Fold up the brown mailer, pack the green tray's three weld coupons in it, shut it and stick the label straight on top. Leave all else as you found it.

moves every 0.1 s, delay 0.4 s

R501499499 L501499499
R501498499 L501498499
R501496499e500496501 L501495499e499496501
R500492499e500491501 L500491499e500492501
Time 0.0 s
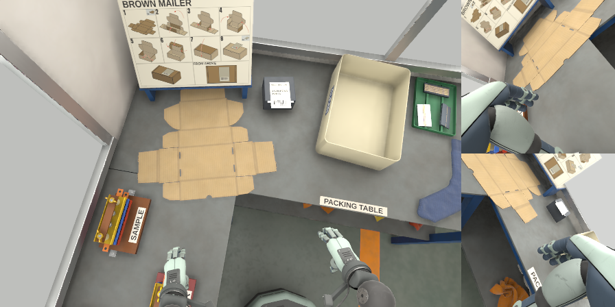C571 R563701249499600500480500598081t513490603i518589604m503590605r489590602e614674183 L464712237501600499520499402081t513510603i518411604m503411605r489410602e511677170

R500487499e500487502 L500487499e500487501
R501483499e500484502 L501484499e500484501
R501480499e499481501 L501480499e499481501
R501476499e497479500 L501476499e498479500
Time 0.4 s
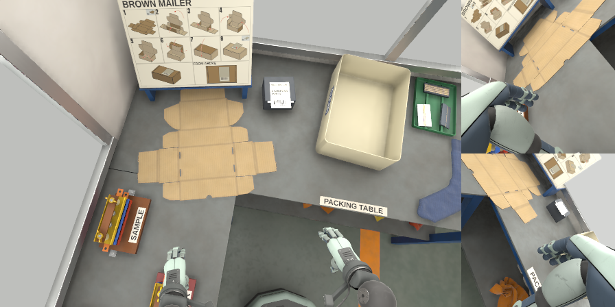C571 R563699249499600500480500598081t513490603i518589604m503590605r489590602e614672183 L464710237501600499520499402081t513510603i518411604m503411605r489410602e511675170

R501473499e495479499 L500473499e496478499
R500474499e496479499 L500474499e496479500
R500478499e498479500 L500477499e499479501
R501480499e501480501 L501480499e500480501
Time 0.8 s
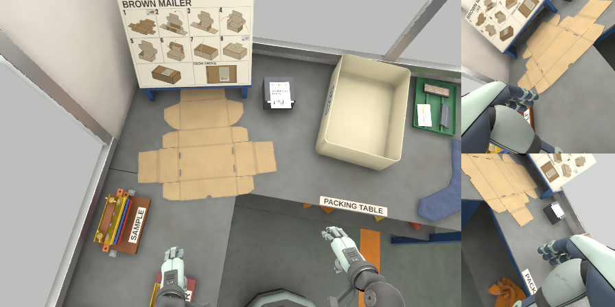C571 R563690249499600500480500598081t513490603i518589604m503590605r489590602e614664183 L464701237501600499520499402081t513510603i518411604m503411605r489410602e511667170

R501480499e500480502 L501479499e500480501
R501478499e499480501 L501478499e500479501
R501480499e500480501 L501480499e500480501
R501479499e499480501 L501479499e499480501
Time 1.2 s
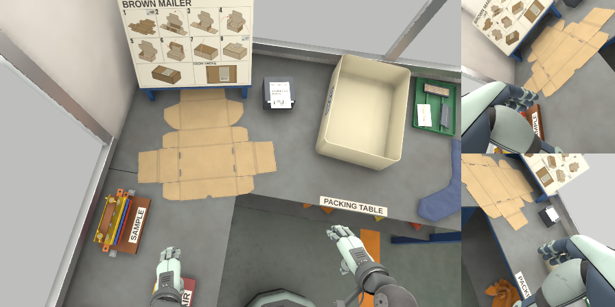C571 R563680249500600500480500598081t513490603i518589604m503590605r489590602e613654182 L463691237501600499520499402081t513510603i518411604m503411605r489410602e510657169

R501479499e499481501 L501479499e499481501
R500480499e500480501 L500479499e499480501
R500479499e500479501 L500478499e499479501
R501479499e500479502 L501479499e500479501
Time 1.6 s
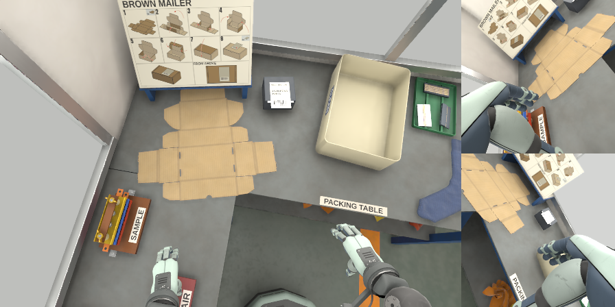C571 R563670249500600500480500598081t513490603i518589604m503590605r489590602e613645182 L464681237501600499520499402081t513510603i518411604m503411605r489410602e510648169

R501478499e499479501 L501478499e500479501
R501480499e500480501 L501479499e500480501
R501478499e499480501 L501479499e499480501
R501479498e500480501 L501480499e500481501
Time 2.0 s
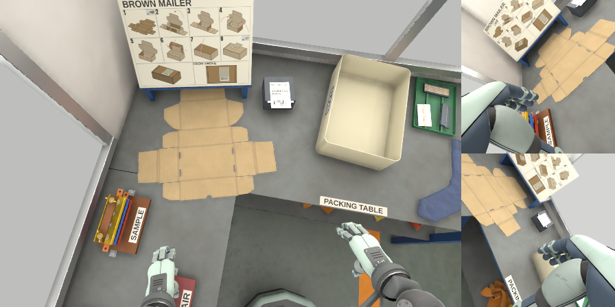C571 R563662249500600500480500598081t513490603i518589604m503590605r489590602e613636182 L463673237501600499520499402081t513510603i518411604m503411605r489410602e510639169

R501479498e500480501 L501479499e499480501
R501479499e499480501 L500478499e499480501
R500479499e499480501 L500478499e499480501
R500479499e500479502 L501479499e500479501
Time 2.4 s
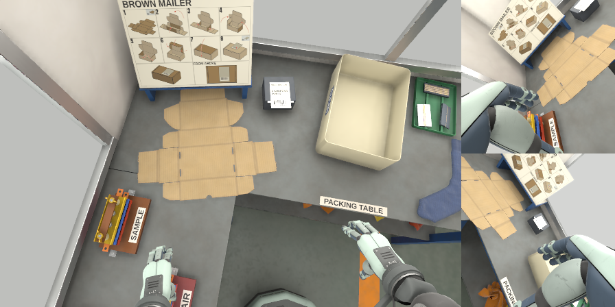C571 R563653249500600500480500598081t513490603i518589604m503590605r489590602e613627182 L464664237501600499520499402081t513510603i518411604m503411605r489410602e510630169

R501479499e500479502 L501479499e500479501
R501478499e499479501 L501477499e499479501
R501477499e499479501 L501477498e499479501
R501479499e500480501 L501479498e500480501
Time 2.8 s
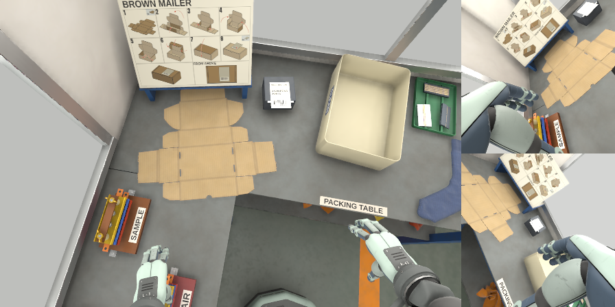C571 R563644249500600500480500598081t513490603i518589604m503590605r489590602e613618182 L463655237501600499520499402081t513510603i518411604m503411605r489410602e510621169

R501480499e500480501 L501480499e500480501
R501481499e501480502 L501480499e500480502
R501484498e503480503 L501483499e502481503
R501487499e504484503 L501488499e502484503
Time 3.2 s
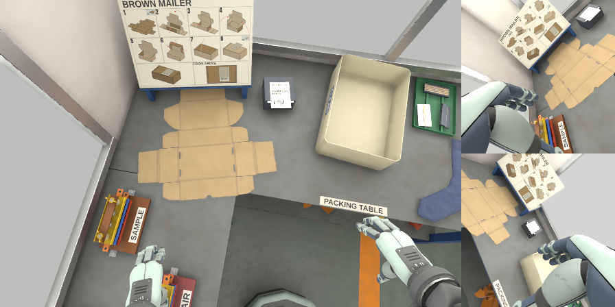C571 R563633249500600500480500598081t513490603i518589604m503590605r489590602e613609182 L464644237501600499520499402081t513510603i518411604m503411605r489410602e510612169

R501492499e501490502 L501492499e501491502
hold
hold
hold
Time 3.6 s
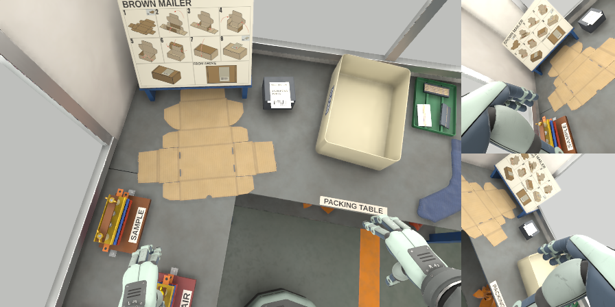C571 R563627249500600500480500598081t513490603i518589604m503590605r489590602e614600183 L464639237501600499520499402081t513510603i518411604m503411605r489410602e511603170

hold
hold
Lt500501500i500499500
Lt500505498i500494497m500497498r500499499
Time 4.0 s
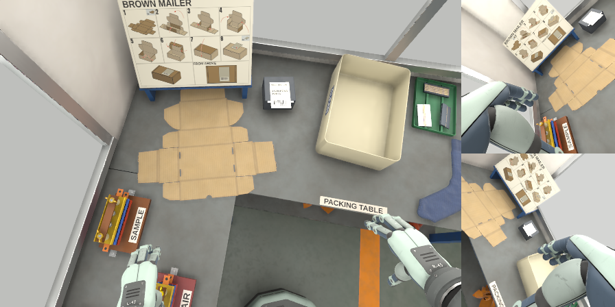C571 R563627249500600500480500598081t513490603i518589604m503590605r489590602e614599183 L464638237501600499520499402081t513510603i518411604m503411605r489410602e511603170

R501499499 Lt498512494i500490495m500489495r500493497
Lt499517490i500483490m500486492r500488493
Lt499515488i500483488m500486490r500486491
Lt501509492m500492493r500487490
Li500493493m500492494r500491493
Lt501502498m500495496r500494495
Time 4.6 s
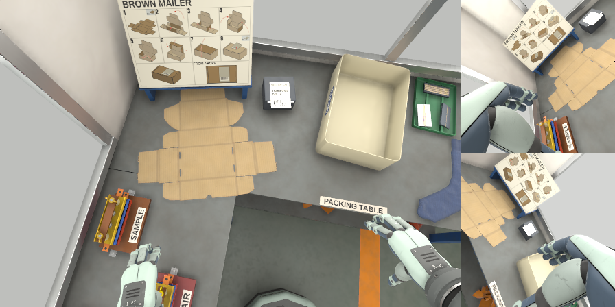C571 R563627249500600500480500598081t513490603i518589604m503590605r489590602e614599183 L464638237501600499520499402081t512518600i518406602m503404602r489406600e511603170

hold
Rt500499500i500501500
Rt500495498i500506497m500503498r500501499
Rt500488493i500513492m500510494r500507496
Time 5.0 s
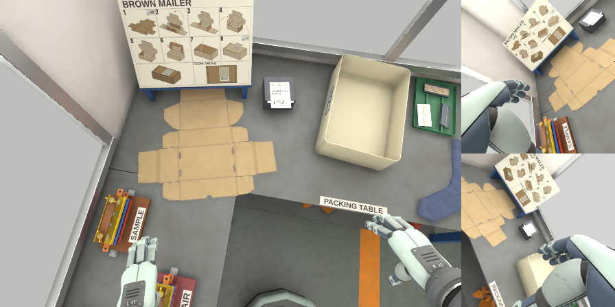C571 R563627249500600500480500598081t513490603i518589604m503590605r489590602e614599183 L464638237501600499520499402081t512530590i518391591m503391593r489391590e511603170

Rt498484490i500517489m500515490r500513493
Rt499485489i500516489m500515490r500514491
Rt501491492i500512490m500511491r500513490
Ri500508492m500507494r500509492
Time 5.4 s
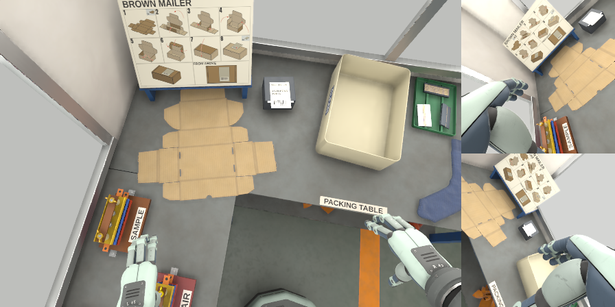C571 R563627249500600500480500598081t513487602i518591604m503591604r489591602e614599183 L464638237501600499520499402081t513531589i518390590m503389591r489389588e511603170

Rt501498497i500506493m500504497r500506495
Ri500504495
Ri500500498
Ri500499500 B502500500
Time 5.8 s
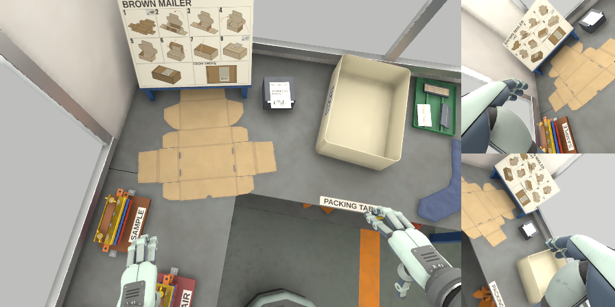C571 R563627249500600500480500598081t513470590i517609593m503609592r489608590e614599183 L464638237501600499520499402081t513531589i518390590m503389591r489389588e511603170

B508498501
B517497502
B528495502
B537493503
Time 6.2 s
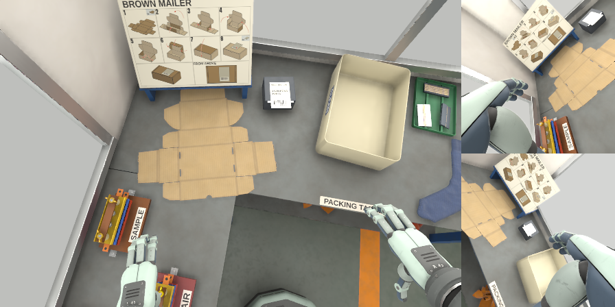C571 R563627249500600500480500598081t513469589i517610589m503611591r489611588e614599183 L464638237501600499520499402081t513531589i518390590m503389591r489389588e511603170

B543492504
B548491505
B552490505
B553490505
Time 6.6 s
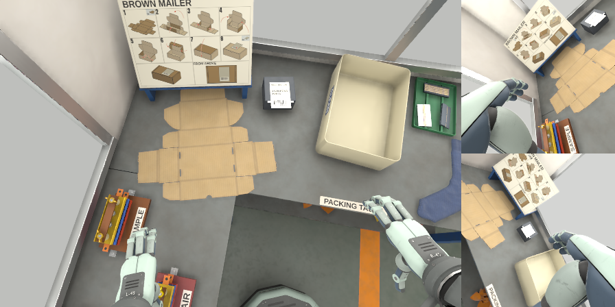C571 R562626257500600501479499598081t513469589i517610589m503611591r489611588e614600195 L463637244501600500521500402081t513531589i518390590m503389591r489389588e511603181

B552490504
B550491504
B546491504
B540493504
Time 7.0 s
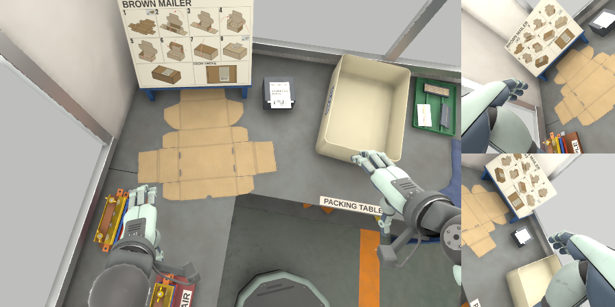C571 R560627280500600500478500597081t513469589i517610589m503611591r489611588e612599218 L461638266501600499522499403081t513531589i518390590m503389591r489389588e509603203

B533494503
B525496502
B515497501
hold
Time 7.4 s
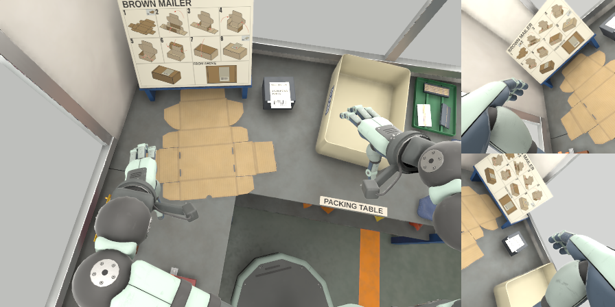C571 R557627304500600500476500597081t513469589i517610589m503611591r489611588e611599239 L459638289501600499524499403081t513531589i518390590m503389591r489389588e509603222

hold
hold
hold
hold
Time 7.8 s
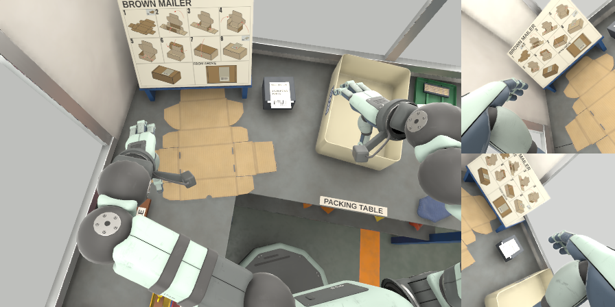C571 R556627311500600500476500597081t513469589i517610589m503611591r489611588e611599246 L458638296501600499524499403081t513531589i518390590m503389591r489389588e508603229

hold
hold
hold
hold
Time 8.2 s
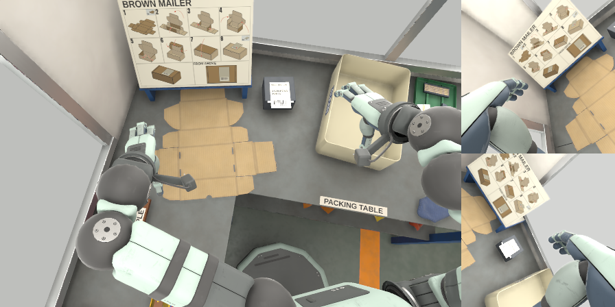C571 R556627310500600500476500597081t513469589i517610589m503611591r489611588e610599246 L458638294501600500524499403081t513531589i518390590m503389591r489389588e508603229

hold
R493515507503498502500t500502502i500498502m500498502r500498502 L495513509504500501500t500498501i500504503m500502502r500503502e504502505
R485530515506496504500t500505505i500494505m500494505r500494505 L489526518508499503500t500495505i500508506m500506505r500506505e508506511
R482537518508495505500t500508507i500491507m500491507r500491507 L488532522509499504500t500492507i500511508m500509507r500509507
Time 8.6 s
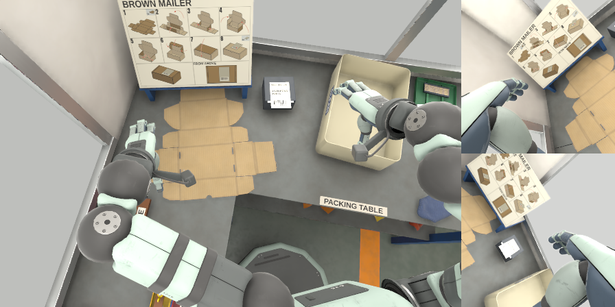C571 R556627311500600500476500597081t513469589i517610589m503611591r489611588e610599246 L458638295501600499524499403081t513531589i518390590m503389591r489389588e508603229

R483536516508495505500t500510508i500490508m500489508r500490508 L488532520509499504500t500490508i500511508m500511508r500510508
R484536514508495505500t500508506i500489508m500489508r500489507 L488532517509499504500t500492505i500511507m500511507r500511507
R483537513508495505500i500489507m500489507r500489507 L488532516509499504500t500494503i500507504m500511507r500511507
R483538513507496505500t500504502i500493503m500495503r500494503 L488533517509500504500t500495502i500507503m500505503r500506503
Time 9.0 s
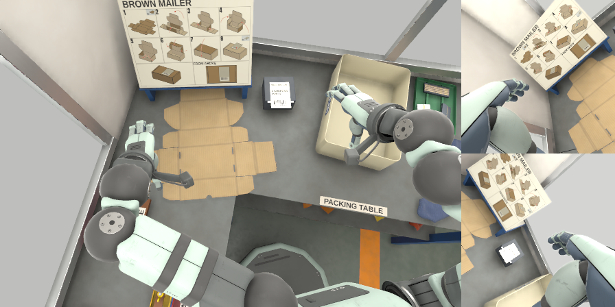C571 R551637316495600507472491596081t513473593i517605594m503606595r489606592e616603253 L454647301498600508525509403081t513527594i518397596m503395595r489394592e510605233

R484540514507496505500t500505503i500494503m500494503r500495503 L488536518510500504500t500494503i500504502m500505503r500505503
R484541516508495505500t500507504r500497502 L488537519510499504500t500493504i500503502
R484541516508495505500t500502501i500498501m500498501 L488537519509499504500t500497501i500504502m500504501
R484541516508495505500t500513503i500490503m500494501e491517522 L488537519509499504500t500501499i500501500m500501500e482514517
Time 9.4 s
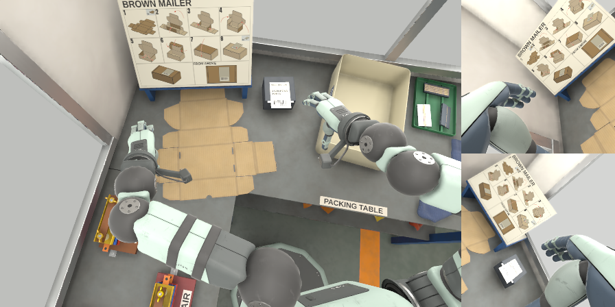C571 R544651322488598517467480592081t513481599i517594602m503594603r489594600e619608263 L449660309492598520525521405081t513518599i518407602m503406603r489406600e511610241

R484542517508495505500t500502501i500499500m500499500e488519523 L487536520510499504500t500498501i500501500m500501500
R483542518508495505500m500501500 L487536521510499503500t500488504i500505502m500504501
R483542519508496505500 L487537522509499503500t500501500i500497499m500500501
R484543520508496505500 L487538523509500504500t500501500i500496499m500499500
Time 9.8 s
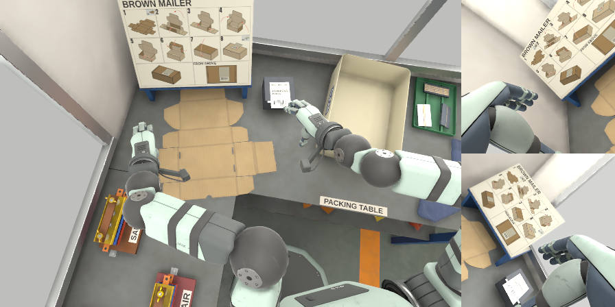C571 R536670330480594526462468587081t513487602i517588605m503590605r489591602e617615272 L443676318486593533524535410081t513512602i517412605m503410605r489409602e506616249

R484542519507495505500 L488537522510500504500
R484543519507495505500 L488537521510499504500
R484542519508495505500 L488537521510499504500
R485543518508495505500 L487538521509499504500
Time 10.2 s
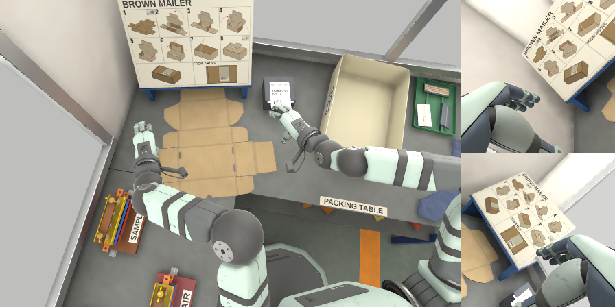C571 R527690340470588536459454579081t513489603i517585606m503590606r489590602e611626283 L436694329481586547522550416081t513510603i517412605m503411606r489409602e497627258

R484543519508496505500 L487538521509499504500
R485543520508496505500 L488538521510499504500
R486542520507495505500 L489538522509499503500
R490540523505497504500 L492536524505500502500
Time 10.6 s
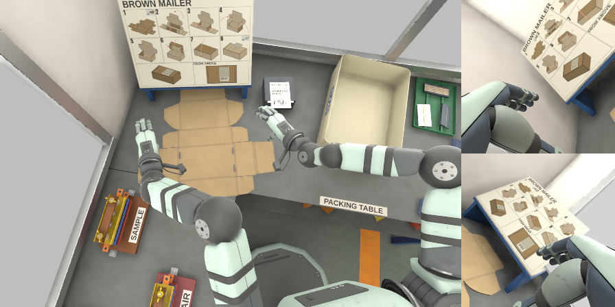C571 R520709349461581543457443570081t513489603i517585606m503590605r489590602e605642292 L430711340475578558520563425081t513511603i517412605m503411605r489409602e488642264

R494535523 L496532524502500501500
R499520514 L499518514
hold
R502498499
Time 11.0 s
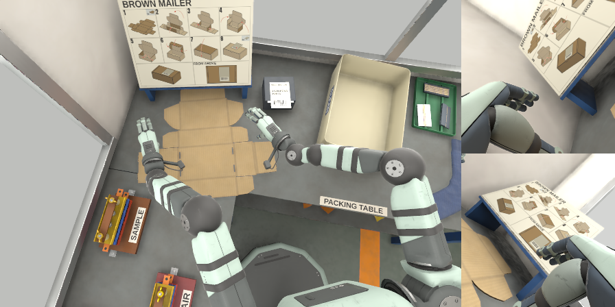C571 R513728359454574548457434561081t513489603i517585606m503590605r489590602e594662295 L425728351472569566518572432081t513511603i517412605m503411605r489409602e478663266

hold
L502499500
hold
hold
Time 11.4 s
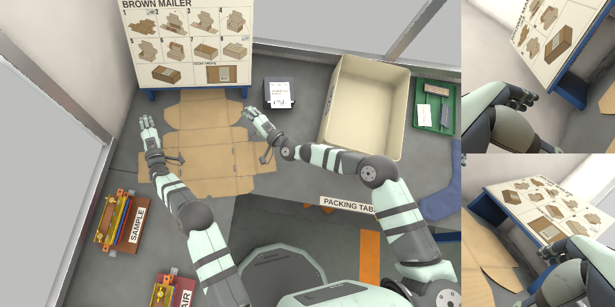C571 R513733363453574549458433561081t513489603i517585606m503590605r489590602e591669295 L424733354472569566518572433081t513511603i517412605m503411605r489409602e476670266

hold
hold
R502498499 L502497498
R503497499 L502497497
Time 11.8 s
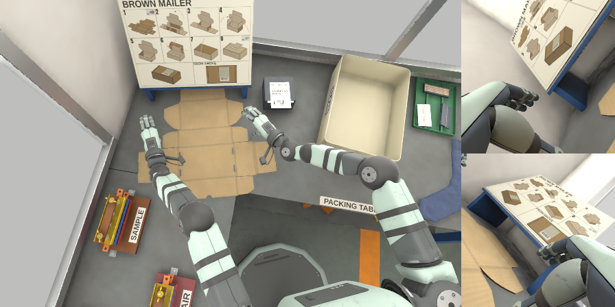C571 R513734363453574549458433561081t513489603i517585606m503590605r489590602e591669295 L424733355472569566518572433081t513511603i517412605m503411605r489409602e476671266

hold
hold
L502498499
hold
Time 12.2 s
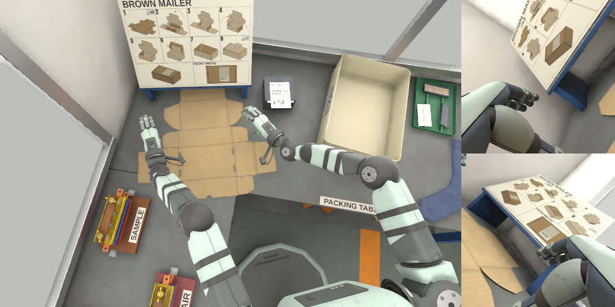C571 R513733363453574549458433561081t513489603i517585606m503590605r489590602e592669295 L424733354472569566518572433081t513511603i517412605m503411605r489409602e476670266

R501500499 L502499499
R500504499 L501505499
R499509498 L501512499
R498512498 L501515499
R497510498 L502515498
R495506493 L505509493
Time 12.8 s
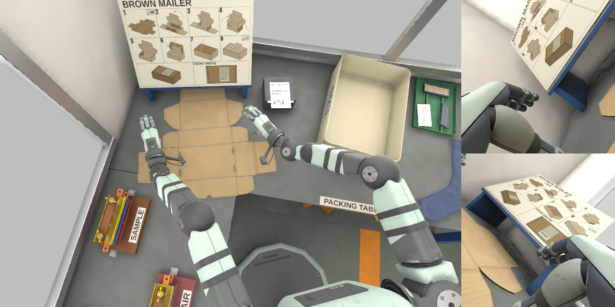C571 R513734363453574549458433561081t513489603i517585606m503590605r489590602e591669295 L425733354472569566518572433081t513511603i517412605m503411605r489409602e476671266

R496502487 L510502488
R503500479e505497502 L514499483
R511499473 L517499480
R516499471 L518499481
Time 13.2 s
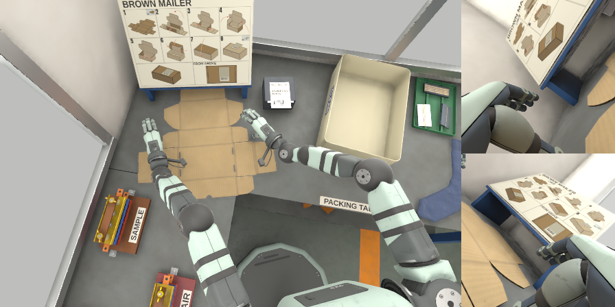C571 R511738361453574549458433561081t513489603i517585606m503590605r489590602e589673295 L425740353472569566518572433081t512509604i517412605m503411605r489409602e476675266

R517499471 L517499484t501502500
R518499470 L517499486t501503499
R518499469 L518499487
R519500469 L519499488
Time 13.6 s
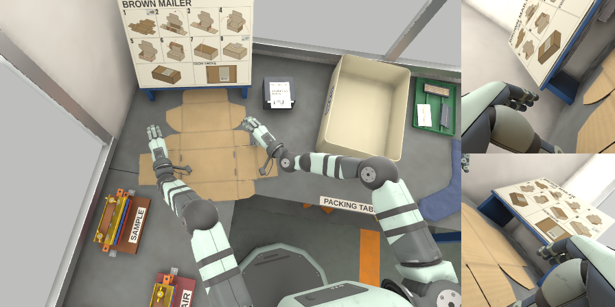C571 R515738350453574549458433561081t513490603i517585606m503590605r489590602e593669296 L432739345471569566518572433081t512509604i517412605m503411605r489409602e480668267

R519500468e499493499 L520499488t501503499
R519500469e496495499 L520499488t502504499
R518500470e489497497 L520500488
R518500471e483500496 L520499487
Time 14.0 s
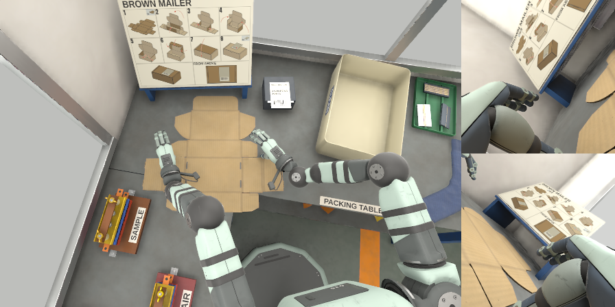C571 R522738339453574549458433561081t512490603i517585606m503590605r489590602e595663296 L439739340472569567518572433081t512509603i517412605m503411605r489409602e483663268

R517500473e478504495 L519500486
R513500479e482509496 L514500488t503503499
R509500486e490510499 L509500491
R506506485498499500500e515517507 L507500492
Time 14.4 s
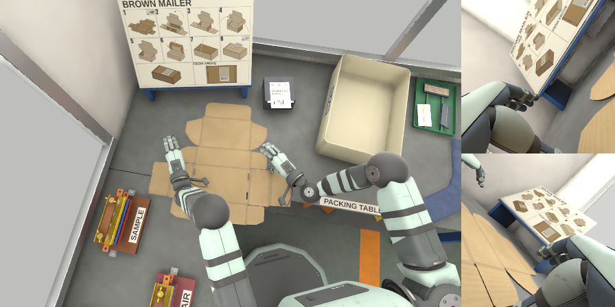C571 R530739326453574549458433561081t512490603i517585606m503590605r489590602e590661294 L447739335471569566517572433081t512510603i517412605m503411605r489409602e486658269

R504510481496499500500e557535516 L507500492
R507501488500500501500t503496499e585547513 L509499492t504504499
R512495492503500501500t507488498e569542503 L512499487t505505499
R515496490t507489497e539531496 L513499480
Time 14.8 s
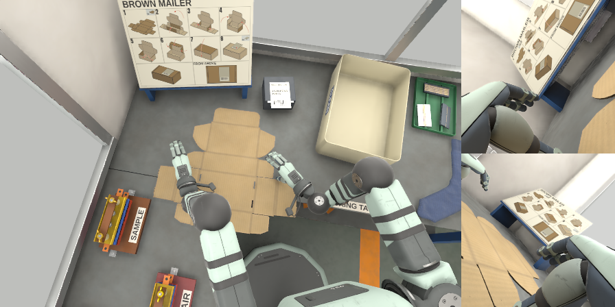C571 R534739319454575548457434562081t510493604i517585606m503590605r489590602e587665294 L452739331472569566517572433081t512509603i517412605m503411605r489409602e486656268

R512498485e526523495 L510500472t504504499
R510499486e524520494 L508500470
R507500492e517514495 L505500480
R503498497t500499500e508504498 L501499492t500504498
